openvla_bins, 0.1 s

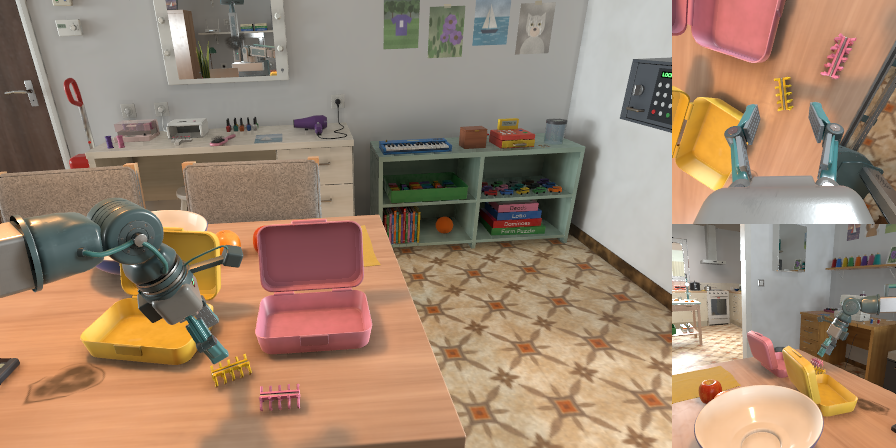R -189 173 669, 30 73 62, 40 49 -77, 64. Base. Camera 524, -4 -91 -40

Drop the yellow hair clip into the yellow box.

128 129 128 127 128 128 162 128 128 128
